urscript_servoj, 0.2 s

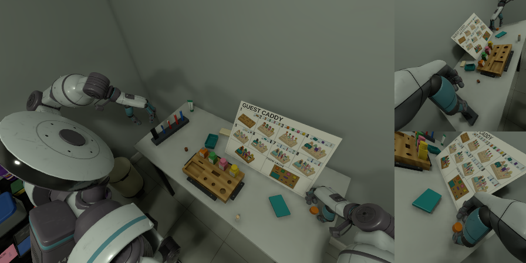R joints 120 90 -87 95 116 -60 -48, 646 -594 837, 0 0 -100, 71 70 0, 42, tips 22 26 153, 34 88 155, 9 89 154. L joints 151 78 -82 143 99 -73 34, 482 204 1053, 0 -1 -100, -81 58 -1, 38, tips 22 -29 153, 33 -87 155, 9 -87 155. Torso joints 277. Camera 221 -454 1634, 45 50 -74, 63 -76 -13
servoj([2.1028, 1.5695, -1.5218, 1.6514, 2.0266, -1.0456, -0.8327]) # right
rq_move(165) # right
set_thumb([0.022, 0.026, 0.153]) # right
set_index([0.034, 0.088, 0.155]) # right
set_middle([0.009, 0.089, 0.154]) # right
servoj([2.6441, 1.3636, -1.4390, 2.4906, 1.7344, -1.2750, 0.5864]) # left
rq_move(174) # left
set_thumb([0.022, -0.029, 0.153]) # left
set_index([0.033, -0.087, 0.155]) # left
set_middle([0.009, -0.087, 0.155]) # left
set_torso([0.277])

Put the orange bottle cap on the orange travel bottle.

servoj([2.0852, 1.5687, -1.5287, 1.6512, 2.0305, -1.0224, -0.8448]) # right
rq_move(182) # right
set_thumb([0.021, 0.030, 0.153]) # right
set_index([0.034, 0.083, 0.155]) # right
set_middle([0.009, 0.084, 0.154]) # right
servoj([2.6442, 1.3641, -1.4391, 2.4906, 1.7354, -1.2752, 0.5852]) # left
set_middle([0.009, -0.088, 0.155]) # left
